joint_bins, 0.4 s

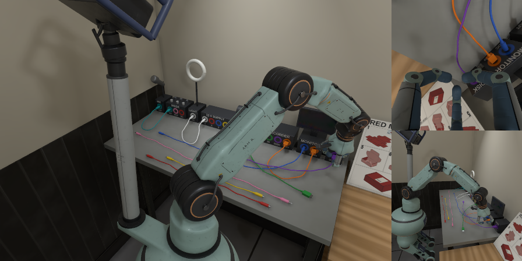R joints 35 37 81 24 46 -60, 536 -316 98, 28 6 -96, 94 17 29, 21, tips 0 -19 133, 16 10 133, -16 9 133. Torso joints 269. Base. Camera -437 -279 786, 70 46 -54, 52 -85 -4

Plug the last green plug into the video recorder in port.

125 120 142 114 126 196 37 128 128 128 128 128 128 128 128 128 128 128 128 128
